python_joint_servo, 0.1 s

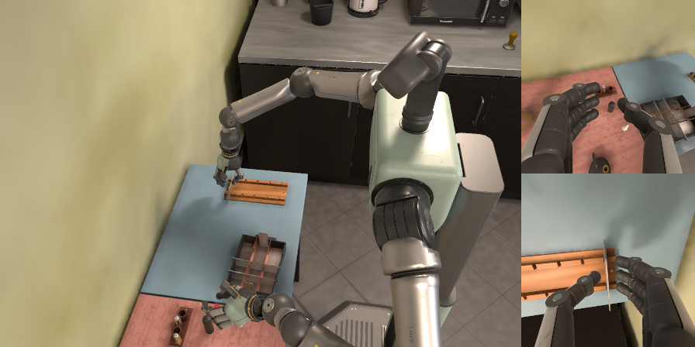R joints 69 37 -90 63 -64 -11 112, 628 -314 920, 12 0 -99, 99 2 12, 21, tips 0 -20 145, 23 18 146, 0 18 147, -23 19 146. L joints -29 61 12 133 -29 -29 158, 503 300 1112, 77 -27 -58, -33 -94 -1, 26, tips 0 23 145, 23 -21 146, 0 -21 146, -23 -21 146. Torso joints 918. Base. Camera 233 844 2208, 15 -68 -72, -98 -17 -5
right.servo_j([1.203, 0.654, -1.575, 1.099, -1.115, -0.200, 1.951])
right.gripper.move(0.021)
right.move_thumb(0.000, -0.020, 0.145)
right.move_index(0.023, 0.018, 0.146)
right.move_middle(0.000, 0.018, 0.147)
right.move_ring(-0.023, 0.019, 0.146)
left.servo_j([-0.503, 1.063, 0.202, 2.324, -0.511, -0.503, 2.766])
left.gripper.move(0.026)
left.move_thumb(0.000, 0.023, 0.145)
left.move_index(0.023, -0.021, 0.146)
left.move_middle(0.000, -0.021, 0.146)
left.move_ring(-0.023, -0.021, 0.146)
torso.move(0.918)
base.move(0.000, 0.000, 0.000)

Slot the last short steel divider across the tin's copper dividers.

right.servo_j([1.193, 0.643, -1.577, 1.066, -1.100, -0.196, 1.941])
right.move_thumb(0.000, -0.021, 0.145)
right.move_index(0.023, 0.019, 0.146)
right.move_middle(0.000, 0.019, 0.147)
left.servo_j([-0.504, 1.063, 0.203, 2.324, -0.511, -0.503, 2.766])
left.gripper.move(0.027)
left.move_index(0.023, -0.020, 0.146)
